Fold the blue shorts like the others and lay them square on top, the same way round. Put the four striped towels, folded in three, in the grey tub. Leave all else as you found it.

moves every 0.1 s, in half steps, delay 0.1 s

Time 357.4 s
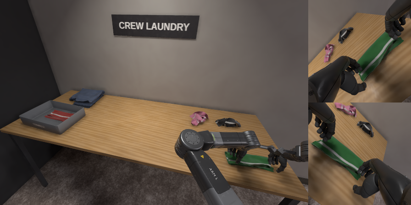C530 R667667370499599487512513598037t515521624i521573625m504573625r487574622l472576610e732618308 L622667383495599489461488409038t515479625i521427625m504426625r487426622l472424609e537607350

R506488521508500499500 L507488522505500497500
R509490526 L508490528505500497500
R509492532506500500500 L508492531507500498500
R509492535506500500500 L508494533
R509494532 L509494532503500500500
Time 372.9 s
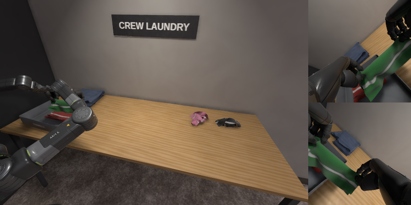C530 R362631470501599510507489599000t522547621i524561626m504555624r487552622l472553610e419604387 L316631479504599510466510407000t519452621i527441627m504449624r487451622l473449610e232595431

B499543500
B499539500
B499537499
B500534499
B500531500
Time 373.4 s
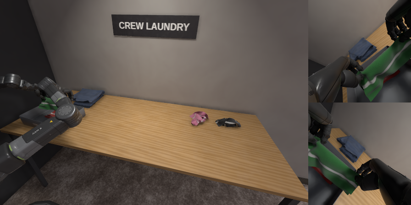C530 R341631476501599510507489599000t522547621i524561626m504555624r487552622l472553610e397604393 L295631485504599510465510407000t519452621i527441627m504449624r487451622l473449610e209595438

B500529500
B499526499
B499523500
B500520500
B500516500
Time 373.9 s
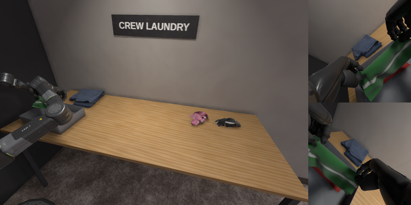C530 R327631480501599510507489599000t522547621i524561626m504555624r487552622l472553610e382605397 L281631489504599510466510407000t519452621i527441627m504449624r487451622l473449610e195595442

Rm501492497 B500513500
B500510500
B500507499
Ri495476490r500499500
hold
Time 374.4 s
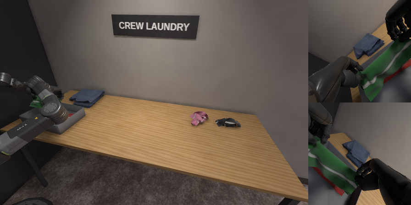C530 R321631481501599510508489599000t522547621i524561626m504555625r487552622l472553610e376605399 L276631491504599510465510407000t519452621i527441627m504449624r487451622l473449610e189595444

hold
hold
hold
hold
R499500492500502500500 L500500494500502500500
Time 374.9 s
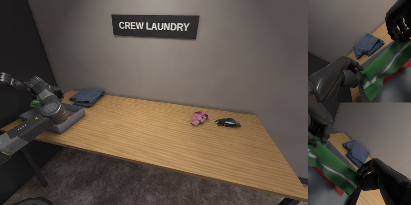C530 R322631481501599511507489599000t522547621i523561627m504554624r487551622l472553610e376604399 L276631490504599510465510407000t519452621i527441627m504449624r487451622l473449610e189595444

R500504484 L501504490
R501508474500504500500 L502508483500504500500
R501512469497506500500 L500512479499506502500
R502518462497508500500 L500518476497508500500
R500522460497508500500 L500522473497508500500
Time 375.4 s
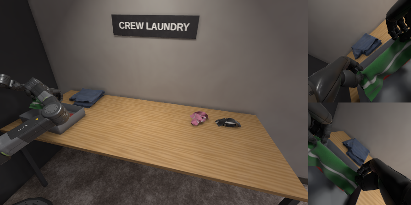C530 R322633476501600510511490599000t522547621i523561627m504554624r487551622l472553610e378605397 L276633487503600509462509408000t519452621i527441627m504449624r487451622l473449610e188596444

R500526460497508500500 L498526475499506502500
R500528463497506500500 L498528475499506502500
R499530467497504500500 L498530477499506502500
R498532472497504500500 L496530480
R497534476 L495534482497502500500
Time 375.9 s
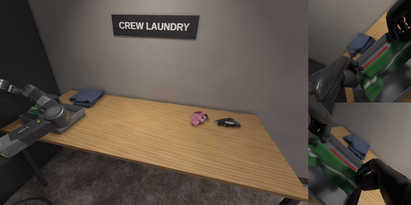C530 R321641467501600508516492598000t522547621i523561627m504554624r487551622l472553610e381607394 L276641481503600507457508410000t519452621i527441627m504449624r487451622l473449610e185599445

R497536479497500500500 L495536482497500500500e493512502
R496538480 L493540483e494508500
R496542483 L493542483499500502500
R496544486 L493544486
R498544490497500500500 L495544490499500502500
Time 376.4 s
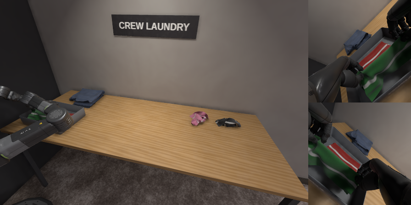C530 R320651462501600506517494598000t522547621i523561627m504554624r487551622l472553610e383611394 L275651477503600505456506410000t519452621i527441627m504449624r487451622l473449610e183602445

R500546494 L497544495
R501544498497500500500 L499544502499500502500
R503544505497500500500 L500544506496498502500
R505542512497500500500 L501542511
R507540517494500500500 L504542517497500503500
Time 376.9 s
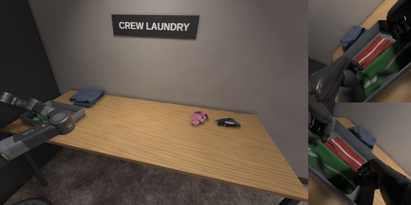C530 R320663462501600504517496598000t522547621i523561627m504554624r487551622l472553610e384617394 L275663477502600503456503410000t519452621i527441627m504449624r487451622l473449610e184607447

R507538519494500500500 L506540521495500503500e515514510
R509538524 L507538525e518512510
R510536525497500500500 L506534527496500502500
R510532522496500502500t498524487 L506530524
R507524519497500500500 L504524520499500502500
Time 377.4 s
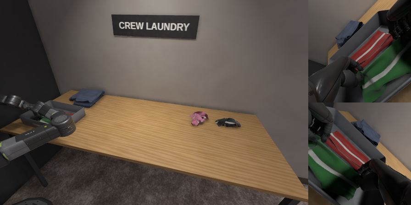C530 R322674468500600500517501599000t522547621i523561627m504554624r487551622l472553610e383622397 L277673482500600499456499410000t519452621i527441627m504449624r487451622l473449610e187612450

R505518512 L502520513
R505510510l500499500 L501512511
R503504505m500493496
hold
hold
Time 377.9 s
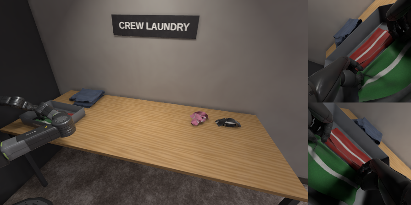C530 R323678471500600499517501599000t522548621i523561627m504554624r487551622l472552610e382625398 L278677485500600499456499410000t519452621i527441627m504449624r487451622l473449610e189614451

L499500502
hold
R502498501503500500500t497516492i497480493m501496498r500501500l500502500 L499500502504500498500t500483491i493519492m501503498r500498500l500498500
R502498501506500500500t495500500i498490497m501501500r500505500l500505500 L499498502507500498500t498499499i494511496m501498500r500494500l500495500
R503500500507502498500t494488503i499497498m500506501r501507500l500508500 L499498502507498498500t497512503i495501499m500492502r501493500l500490500
R503500500510502498500t493488503i499496498m500504501r500507500l500505500 L499498502507498498500t496512503i497504498m500494502r500493500l500493500
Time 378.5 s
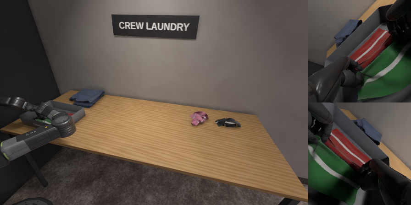C530 R323678471500600500517500599000t521547621i522561627m504554624r487552622l472554610e382625398 L278678486501600501456501410000t518452621i524439627m504448623r487449622l473447609e189615451

R502498501510500498500t494484503i499502499m500508501r500508500l500506500 L499498502508500497500t495517503i497499498m500490502r500492499l500494499
R502498501510498498500t496490501i500502500m500503500r500504500 L499498502510500495500t497509501i499499499m500497500r500496500l500497500
R500496500510500498500t498488500i500506500m500506500r500506500l501507500 L500498500510500495500t500508500i500493500m500494500r500493500l500492500
R500496500511500499500t500498500i500502501m500501500r500502500l500503500 L501498498510500495500t501500500i501497501m500499500r500497500l500496500
R500496503511500499500t501495499i500506500m500505500r500506500l500507500 L502496501510500495500t501504500i500493501m500494500r500493500l500493500
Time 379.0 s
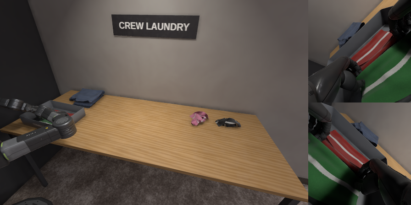C530 R324678472502600509517491598018t514529625i521561625m504562625r487562622l472563610e383626397 L278678487504600508457509410016t514470625i521439625m504438625r488439622l473437609e188616451

R502498501510500498500t501499500i500503500m500503500r500503500l500504500 L502496501510500495500t500501500i500498500m500498500r500497500l500498500
R502496501507500498500t501494500i500506500m500506500r500506500l500507500 L502494501508500497500t500506500i500494500m500494500r500494500l500494500
R502492501506500500500t501497500i500503500m500502500r500502500l500502500 L500492503505500497500t500501500i500499500m500499500r500499500l500499500
R500480503t501494500i500505500m500505500r500505500l500505500 L500480503t500506500i500494500m500494500r500495500l500494500
R500466503t500498500i500502500m500502500r500502500l500502500 L500466503t500501500i500499500m500499500r500499500l500499500e503478497
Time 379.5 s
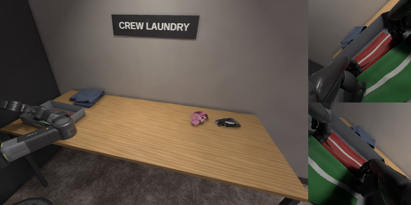C530 R324677473503599516517483597031t515523624i521568625m504569625r487569622l472571610e384627396 L278677488507599515457517411028t515474625i521432626m504432625r487431622l473430609e186618450

R502454504t500498500i500504500m500504500r500504500l500504500 L502454504t500505500i500495500m500496500r500495500l500495500
R502450504e497468500 L503450503t500501500i500499500m500499500r500499500l500499500
R502450504 L503450503t500503500i500497500m500497500r500497500l500497500
R502450504i500501500m500501500 L502450504i500499500m500499500r500499500l500499500
R502452504 L502454504499500502500m500498500r500498500l500498500
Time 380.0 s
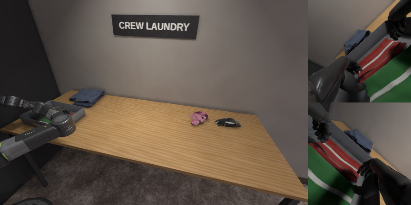C530 R324666475503599517517483597038t515520624i521573625m504573625r487573622l472575610e384621396 L279666489508598516457517411035t515478625i521428626m504428625r487428622l473426609e186612449

R502452504498500499500i500501500m500501500r500501500l500501500 L502452504i500499500
R502454504 L502454507499500502500
R502452507499500502500 L502452507
R502454510499500502500 L503454508499500502500e508476497
R505456512 L504454511t500501500e510476498
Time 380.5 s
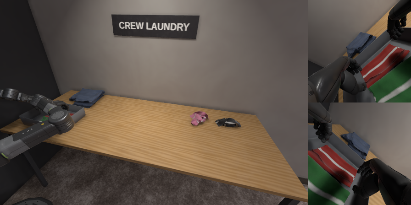C530 R325655476503599516517484597039t515520624i521574625m504574626r487574622l472576610e382615396 L279655491507599514457516411038t515479625i521426626m504426625r487426622l472424609e187607448

R504456514498500499500 L505456515e512480495
R505458515 L507458517497500500500
R507462517499500502500 L507462517
R505468515 L504466514
R504474511500500500500 L502476510
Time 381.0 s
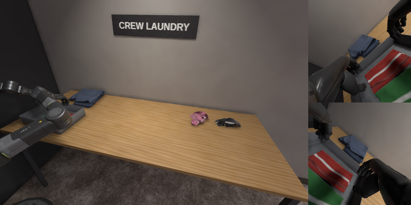C530 R326644481503599514517486597039t515520624i521574625m504574626r487574622l472576610e380611397 L281644495506599513457514411039t514480625i521426626m504426625r487426622l472424609e190601447

R502482507 L502482507
R502490501
R500496500
hold
hold
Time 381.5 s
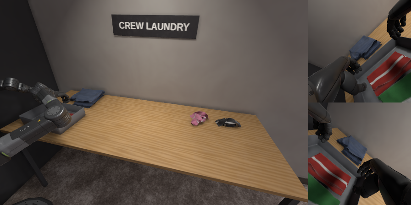C530 R327641483503599514517486597039t515520624i521574625m504574626r487574622l472576610e379609398 L281641497506599513457514411039t514480625i521426626m504426625r487426622l472424609e191601447

hold
B500499500
B501496500
B501493500
B502488500
B503484500
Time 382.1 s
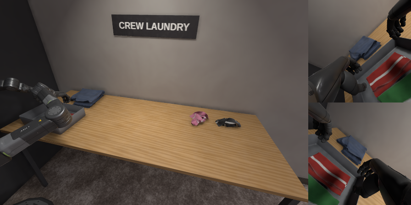C530 R329641483503599514517486597039t515520624i521574625m504574626r487574622l472576610e380609398 L283641497506599513457514411039t514480625i521426626m504426625r487426622l472424609e192601447

B504480500
B504477500
B505473501
B506469501
L501496498 B506465500
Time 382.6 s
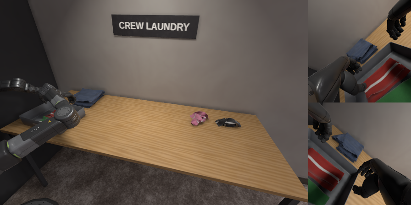C530 R341641481503599514517486598039t515520624i521574625m504574626r487574622l472576610e392609396 L296641496506599513457514411039t514480625i521426626m504426625r487426622l472424609e204601446

B507462500
B508459500
B508455501
B508452501
B509449501
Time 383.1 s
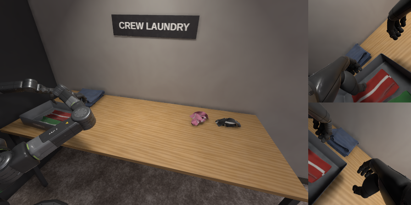C530 R364641479503599514517486598039t515520624i521574625m504574626r487574622l472576610e414609394 L318641493506599513457514411039t514480625i521426626m504426625r487426622l472424609e226601443

B510447500
B511443500
B511441501
R503498497 B511439501
B511437501
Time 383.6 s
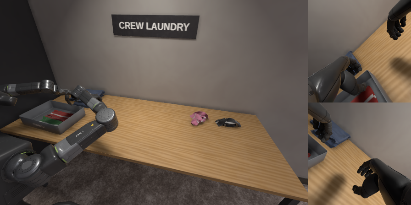C530 R395641475503599514517486598039t515520624i521574625m504574626r487574622l472576610e444609391 L349641490506599513457514411039t514480625i521426626m504426625r487426622l472424609e256601440

B511434500
B512432501
B513431501
B513430501
B513429500
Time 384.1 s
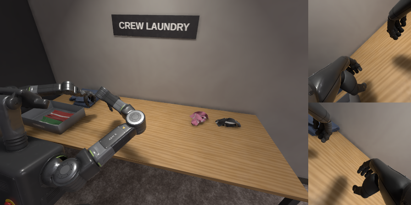C530 R432641471502599514516486598039t515520624i521574625m504574626r487574622l472576610e481609387 L386641485506599513458514411039t514480625i521426626m504426625r487426622l472424609e292601435

B513428501
B513427501
B513427501
B514425501
B513427501
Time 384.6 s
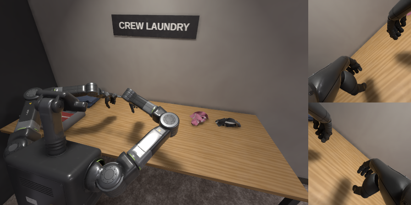C530 R472641467502599514516486598039t515520624i521574625m504574626r487574622l472576610e521609383 L426641481506599513458514410039t514480625i521426626m504426625r487426622l472424609e332601430

B513426500
B513428500
B513428501
B513428501
B513428501
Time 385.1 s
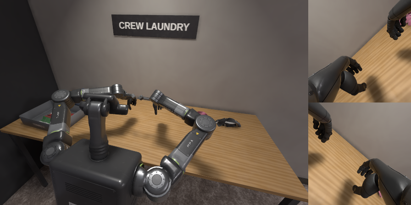C530 R512641463502599514516486598039t515520624i521574625m504574626r487574622l472576610e561609379 L466641477506599513458514410039t514480625i521426626m504426625r487426622l472424609e373601426

B513429501
B513432501
B512434501
B512436501
B511438500
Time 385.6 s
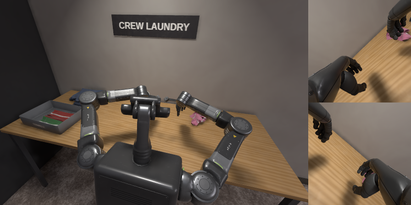C530 R550641459502599514515486598039t515520624i521574625m504574626r487574622l472576610e600609375 L504641473506599513459514410039t514480625i521426626m504426625r487426622l472424609e411601422

B511440500
B510442501
B510445501
B510447501
B509450500
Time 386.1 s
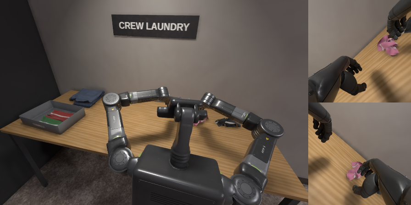C530 R582641456502599514515486598039t515520624i521574625m504574626r487574622l472576610e633609372 L537641469506599513459514410039t514480625i521426626m504426625r487426622l472424609e444601418

B508452500
L500498497 B508456500
B508460501
B507463501
B506467501
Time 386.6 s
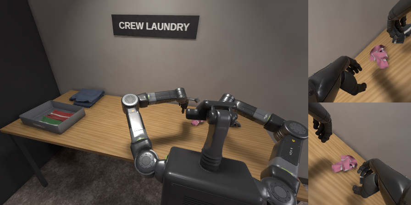C530 R607641453502599514515486598039t515520624i521574625m504574626r487574622l472576610e659609370 L561641467506599513459514410039t514480625i521426626m504426625r487426622l472424609e470601416

B505470500
B504474500
B504478500
B504482500
B503485500
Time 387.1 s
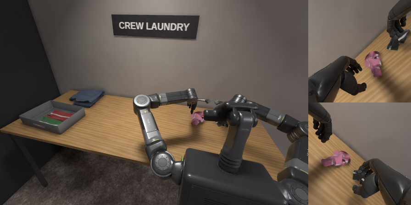C530 R622641452502599514515486598039t515520624i521574625m504574626r487574622l472576610e674609368 L576641465506599513459514410039t514480625i521426626m504426625r487426622l472424609e485601414

B502490500
B501494500
hold
hold
hold
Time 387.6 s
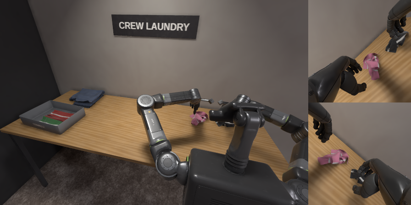C530 R626641452502599514515486598039t515520624i521574625m504574626r487574622l472576610e680609368 L580641465506599513459514410039t514480625i521426626m504426625r487426622l472424609e490601413

hold
hold
hold
B504500500
B515500500
B527501500
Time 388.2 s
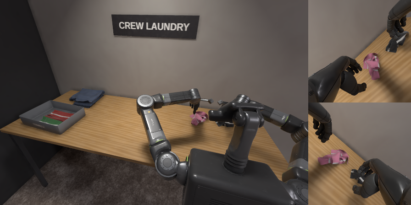C530 R626640452502599514515486598039t515520624i521574625m504574626r487574622l472576610e680609369 L580641465506599513459514410039t514480625i521426626m504426625r487426622l472424609e490601414

B535501500
B536501500
B527501500
B513500500
hold
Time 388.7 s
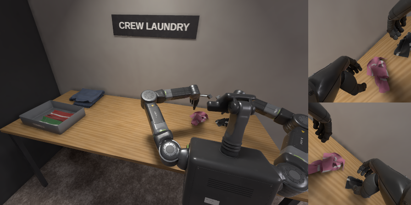C530 R630642470502599513515487598039t515520624i521574625m504574626r487574622l472576610e683609384 L584642483506599512459513410039t514480625i521426626m504426625r487426622l472424609e495601430

hold
hold
hold
hold
hold
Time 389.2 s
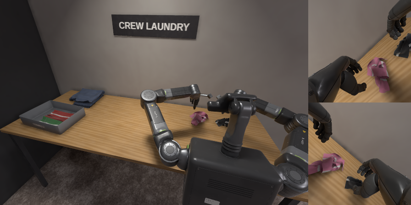C530 R630641468502599514515486598039t515520624i521574625m504574626r487574622l472576610e684609385 L584641482506599513459514410039t514480625i521426626m504426625r487426622l472424609e495601430

hold
hold
hold
hold
R498500506500502500500 L496500505i500499500r500499500l500499500
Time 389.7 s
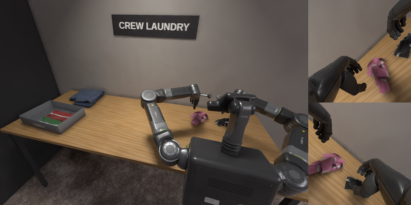C530 R630641468502599514515486598039t515520624i521574625m504574626r487574622l472576610e684609385 L584641482506599513459514410039t514480625i521426626m504426625r487426622l472424609e495601430

R497502513500504500500 L491500508
R494506522500506500500 L483502514499500502500
R492512530497508500500 L479504518t501501500m500499500
R490516539497512500500 L475508526497498500500
R489520543497514500500 L472512532497498500500m500499500l500499500
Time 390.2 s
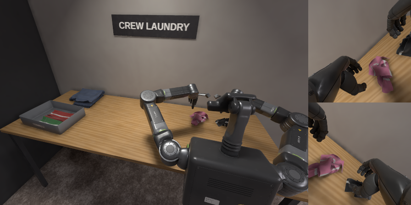C530 R629642473503599513519487597039t515520624i521574625m504574626r487574622l472576610e680610388 L581642485505599512459513410040t515480625i521425626m504426625r487425622l472423609e493602430

R487522542499514502500 L474512533t500501500
R489526540499514502500 L475512531499498502500i500499500m500499500r500499500
R490528536499514502500 L479514530497498503500
R490530533497512500500 L482516530t500501500i500499500m500499500r500499500l500499500
R490532533497512500500 L482518530499498502500r500499500
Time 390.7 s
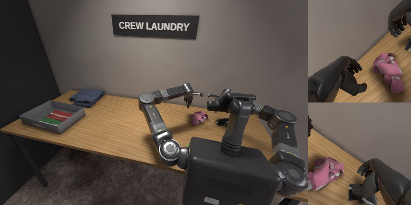C530 R626649484503599510531490594039t515520624i521574625m504574626r487574622l472576610e670612396 L574646494504599510460510409042t515481625i521425626m504424626r487424622l472422609e492605431

R489536530499514502500 L482522530497498500500t500502500i500499500m500499500r500499500l500499500
R489538528499514502500 L486524528497498500500t500501500l500499500e508512507
R489540525499514502500 L490524526t500501500i500499500m500499500r500499500e510508506
R492538522497512500500 L493522523499498502500
R493530518499510502500 L494516519
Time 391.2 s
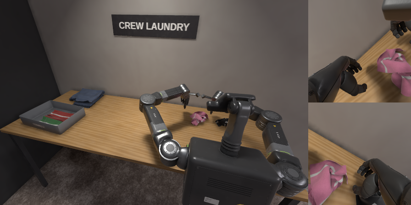C530 R623660493503600506542493590039t515520624i521574625m504574626r487574622l472576610e659617403 L570652502503600507461508408045t515483625i521424626m504423626r487423622l472421609e493609432

R494526510499506502500 L497514513
R496518505499504502500 L499510510
R499506502
hold
hold
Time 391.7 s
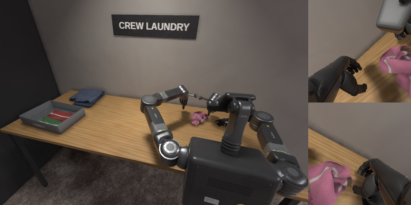C530 R621666496502600504547495588039t515520624i521574625m504574626r487574622l472576610e653620405 L569656506503600507462507408045t515483625i521423626m504423626r487423622l472421609e494611433

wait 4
L503496497
hold
hold
hold
R505502497500506500500
R508506497500510500500
R510512498499516502500
